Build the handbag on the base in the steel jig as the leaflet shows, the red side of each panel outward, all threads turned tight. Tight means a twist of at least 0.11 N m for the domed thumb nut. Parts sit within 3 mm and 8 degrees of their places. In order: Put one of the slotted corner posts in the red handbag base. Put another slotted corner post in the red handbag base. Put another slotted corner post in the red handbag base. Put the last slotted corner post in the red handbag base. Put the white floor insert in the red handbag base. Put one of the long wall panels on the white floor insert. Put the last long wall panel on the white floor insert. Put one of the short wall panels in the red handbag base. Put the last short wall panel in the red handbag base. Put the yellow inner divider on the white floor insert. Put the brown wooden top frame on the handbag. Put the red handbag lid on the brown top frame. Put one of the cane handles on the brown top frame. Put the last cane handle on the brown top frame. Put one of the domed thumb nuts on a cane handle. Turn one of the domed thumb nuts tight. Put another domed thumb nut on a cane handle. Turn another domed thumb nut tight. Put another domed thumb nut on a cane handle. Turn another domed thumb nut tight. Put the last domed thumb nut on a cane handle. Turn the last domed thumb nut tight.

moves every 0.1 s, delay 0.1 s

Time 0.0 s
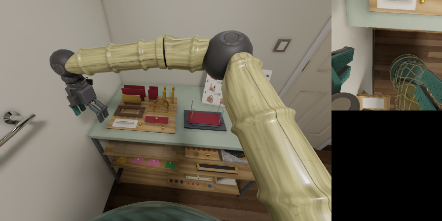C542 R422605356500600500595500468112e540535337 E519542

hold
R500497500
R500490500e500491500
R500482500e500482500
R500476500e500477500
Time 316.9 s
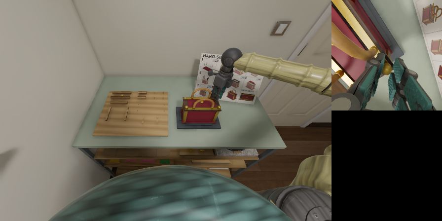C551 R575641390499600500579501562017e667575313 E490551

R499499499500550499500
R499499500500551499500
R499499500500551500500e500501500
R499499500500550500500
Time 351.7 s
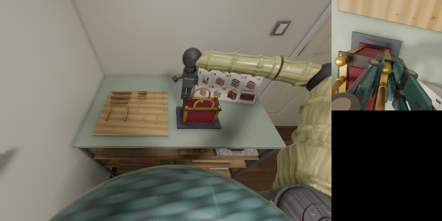C551 R530640390498600501509499600018e642577343 E490551

R497489500500499500500
R497491500500480500500e498499502
R498496500500459500500e499502501
R499500500500451500500e499501501
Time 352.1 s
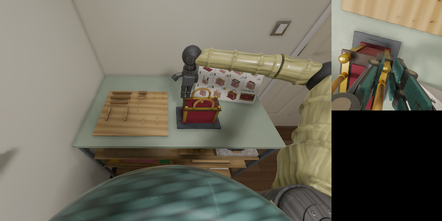C551 R529638390498600501497499600018e641577344 E490551

R500501499500450500500
R500500499501449500500
R500499500501449500500e500501500
R499499500501450500500
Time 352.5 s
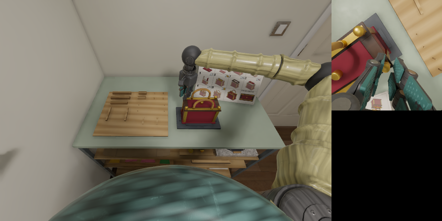C551 R529638390498600500429499570018e641576344 E490551

R499500500500449500500
R500499500500449500500e499501501
R500499500501449500500
R500500499501450500500
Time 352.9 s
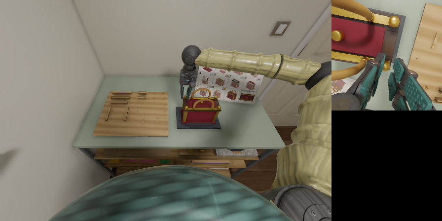C551 R529638390499600500400499500018e641577344 E490551

R499500499500449500500e501502500
R499500500500449500500
R499500500500449500500
R500499500501449500500e500500500
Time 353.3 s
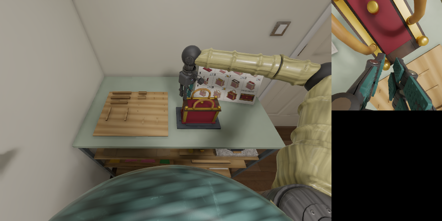C551 R529638390499600500429499430018e641577344 E490551

R500499500501450500500
R500500500500450500500
R499500500500449500500e501502500
R499500499500449500500
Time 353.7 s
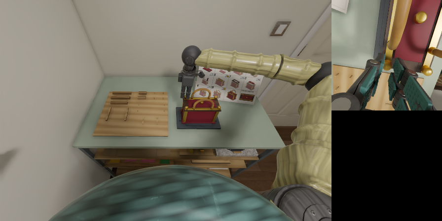C551 R529638390499600500498500400018e641576344 E490551

R500500499501449500500
R499499500501449500500e500499500
R499499500500449500500
R499500500500450500500e499502501
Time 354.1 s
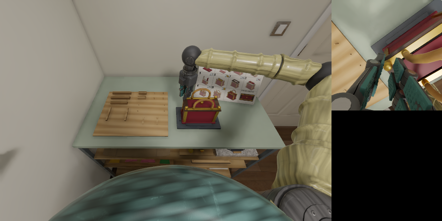C551 R529638390499600501569502428018e641576344 E490551

R500499500501450500500
R500500499501449500500e500502500
R500500499500449500500
R499500500500449500500
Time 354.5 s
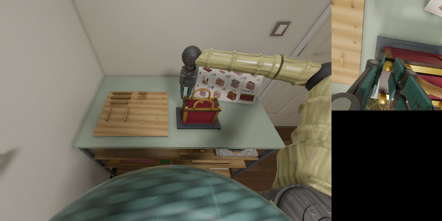C551 R529638390498600501600502497018e641577344 E490551

R499500500501449500500e498499501
R499499500501449500500
R500500500500454500500e501503500
R501505500500471500500
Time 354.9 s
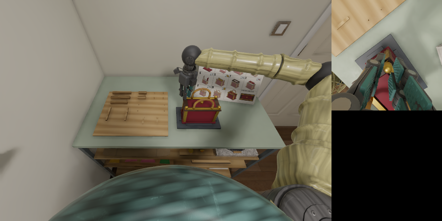C551 R529637390498600501573501568018e641576344 E490551

R502510499500489500500
R502507499500499500500
R501501500500508500481
R499499500500526499500
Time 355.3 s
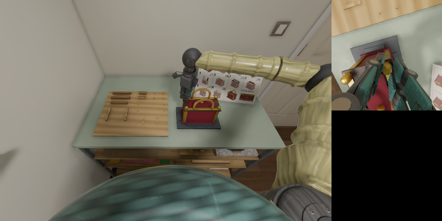C551 R530641390498600500553501585018e641578343 E490551

R499500500500543499500
R499500499500550500500e501501500
R500500499500551500500
R500500499500550500500e501502500
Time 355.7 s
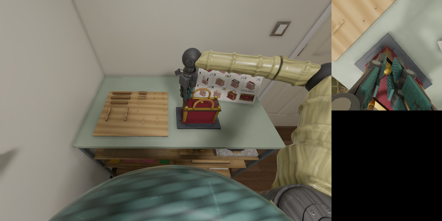C551 R530640390499600501590501544013e641577344 E490551

R499500499499550500500
R499500499499551500500e500502501
R499500499500551500500
R499500499500551500500
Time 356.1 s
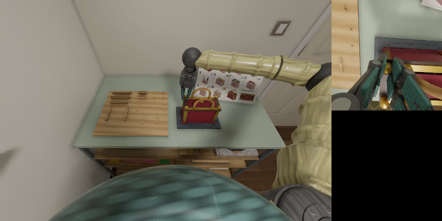C551 R530640390499600501595501468013e641577344 E490551

R499500499499551500500
R500500499499550500500
R500500499500550500500
R500500499500551500500
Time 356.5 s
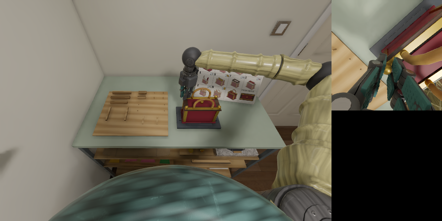C551 R530640390499600500546501411013e641576344 E490551

R499500499499551500500
R499500499499551500500
R499500499500551500500
R499500499500550500500
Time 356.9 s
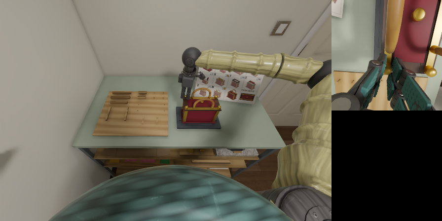C551 R530640390499600500470500405013e641574344 E490551

R500500499499550500500
R500500499499551500500
R500500499500551500500
R499500499500551500500
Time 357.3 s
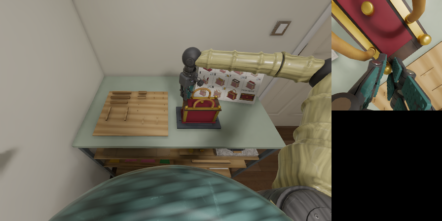C551 R530640390499600500412499453013e641572344 E490551

R499500499499551500500
R499500499499550500500
R499500499500550500500
R499500499500551500500
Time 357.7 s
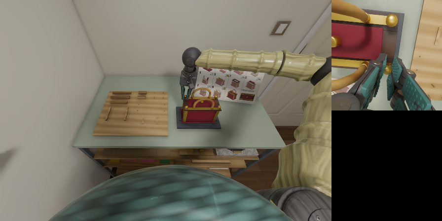C551 R530640390499600500404499528013e641570344 E490551

R500500499499551500500
R500500499499550500500
R499500499499550500500
R499500499500551500500
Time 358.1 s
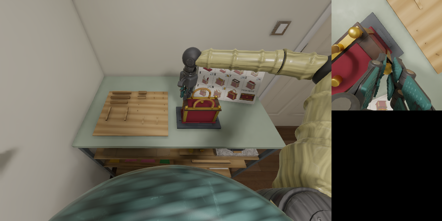C551 R530640390499600500451499587013e641568344 E490551

R499500499500544500510
R499500499499525500505
hold
hold
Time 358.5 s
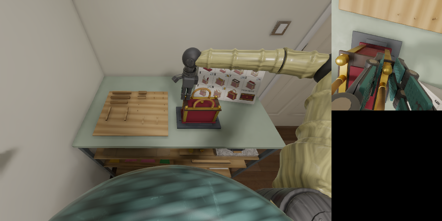C551 R530640390499600500509500600020e641567344 E490551

hold
R500500500
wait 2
R498494500500501500500
R497489500500498500500
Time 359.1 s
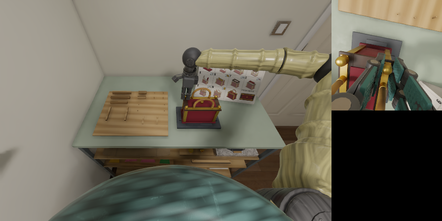C551 R530640390498600500509500600018e641567344 E490551

R497491500501480500500
R498497500501460500500
R499500500500451500500e501503500
R500500500500449500500
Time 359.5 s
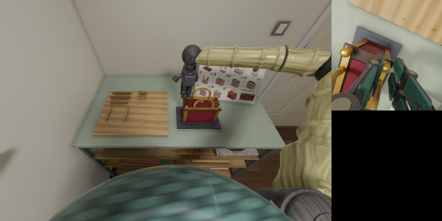C551 R529637390498600501479499598018e640565344 E490551

R500500500501449500500
R499499499501449500500e500501500
R499499499500450500500
R500500500500450499500e501502500
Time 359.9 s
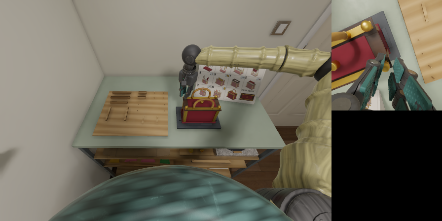C551 R529637390498600500416498555018e640566344 E490551

R500500500501449500500
R500500499500449500500
R500499500500449500500e501504500
R499500500501449500500
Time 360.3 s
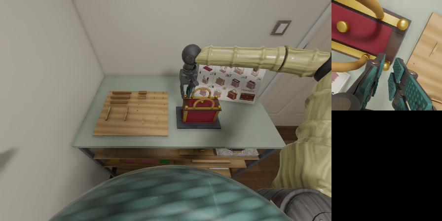C551 R529637390499600500402499481018e640566344 E490551

R499501500501449500500
R499500499500450500500
R499499499500450500500e500502500
R500499500501449500500
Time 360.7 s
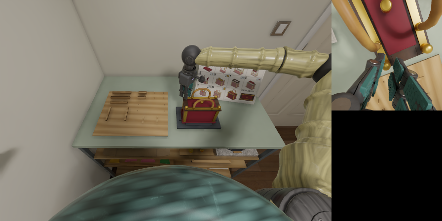C551 R529637390499600500444499417018e640567344 E490551

R500500500501449500500e500504500
R500499500500450500500
R499500500500450500500
R499500500500449500500e500500500
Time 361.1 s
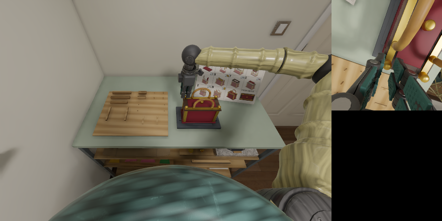C551 R529637390499600501517501402018e640568344 E490551

R499500499500449500500
R500500499501449500500e500504500
R500499500501449500500
R500500500500449500500
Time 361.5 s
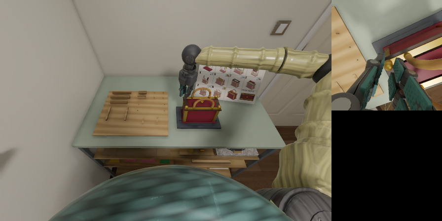C551 R529637390498600501582502442018e640568344 E490551

R499500500500450500500e500500500
R499500500501450500500
R500499500501449500500e500503500
R500499499500449500500
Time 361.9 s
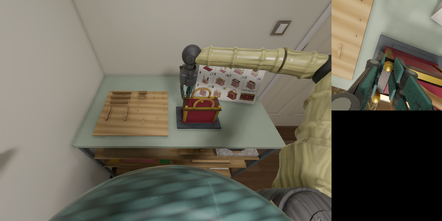C551 R529637390498600501599502516018e641568344 E490551

R499500499500449500500
R499501500501454500500e500502500
R501505500501471500500
R503509499500489500500
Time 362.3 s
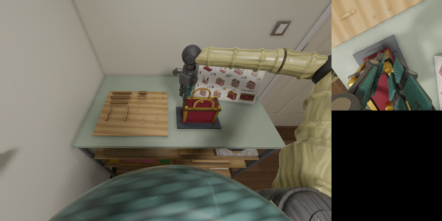C551 R529637390498600500561501579018e641569344 E490551

R502507500500499500500
R500502500500508500482
R499500500500526499500
R499499499500543499500e499500501
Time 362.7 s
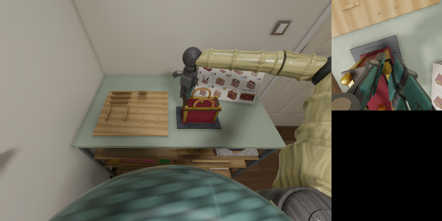C551 R530640390498600500557501582014e641570344 E490551

R499499499500550500500
R499499500500550500500
R499499500500550500500e500500500
R499499500500551500500
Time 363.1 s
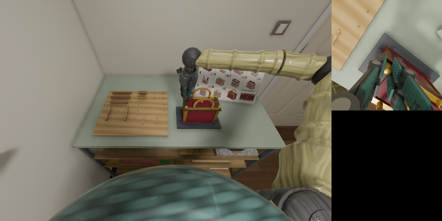C551 R530640390499600501597501526013e640569344 E490551

R500499499500551500500e502503499
R500499499500551501500
R500499500499551501500
R499499500499550500500
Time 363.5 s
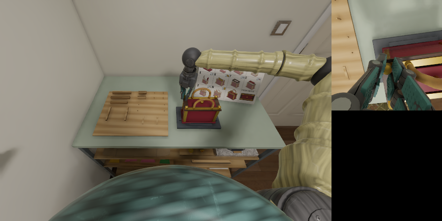C551 R530640390499600501587502450013e641570344 E490551

R499499500500550500500e500499500
R499499499500551500500
R500499499500551500500e500502500
R500499499500551500500
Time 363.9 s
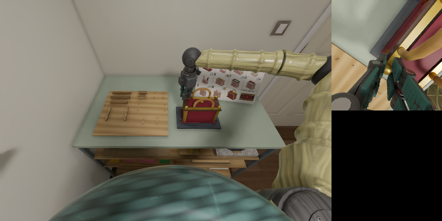C551 R530640390499600501527501404013e641569344 E490551

R500500500499551500500
R499500500499550500500
R499500499500550500500e500501500
R499500499500551500500
